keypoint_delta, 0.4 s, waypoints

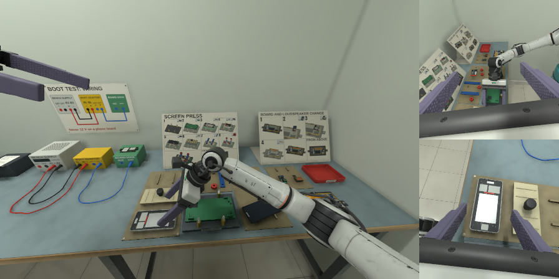R -151 437 310, -64 77 -5, -7 0 100, 92. L -267 35 270, 89 39 24, 27 -3 -96, 128. Base. Camera 506, 0 48 88, 100 0 0

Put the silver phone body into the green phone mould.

R458524491499501501501500501 L500500500 B500500500
